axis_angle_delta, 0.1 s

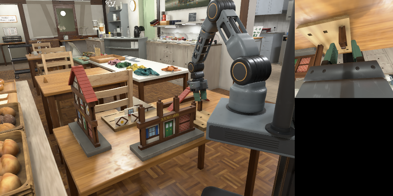R 312 -231 100, -22 13 -97, -49 -87 0, 40. Base. Camera 25 930 521, 46 -82 -33, -88 -47 -4

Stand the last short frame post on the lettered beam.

position: 0.0 0.0 -1.8; rotation: -0.10 -0.20 -0.97 0.2
base: 0.0 0.0 0.0
